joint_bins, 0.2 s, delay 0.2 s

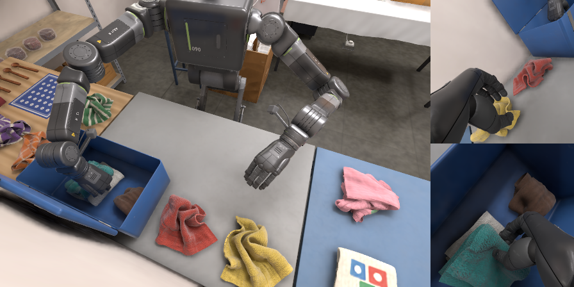R joints 92 21 -108 40 -72 75 114, 615 -262 837, -7 -52 -85, 11 84 -53, 8, tips 17 36 124, 21 60 126, 4 58 125, -13 53 123, -28 53 109. L joints 28 57 -15 112 -108 54 172, 512 265 943, 30 -22 -93, -76 53 -37, 30, tips 15 -24 124, 21 -70 125, 4 -69 125, -12 -70 122, -27 -71 110. Torso joints 262. Base. Camera 785 213 1514, -53 -14 -84, -24 97 0

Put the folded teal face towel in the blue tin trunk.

126 133 135 129 135 126 122 28 127 112 133 128 138 131 128 134 130 129 133 128 128 132 128 128 128 128 128 128 128 128 81 128 128 128 128 128 128 128 128 128 128 128 128 128 128 128 128 128 128 128
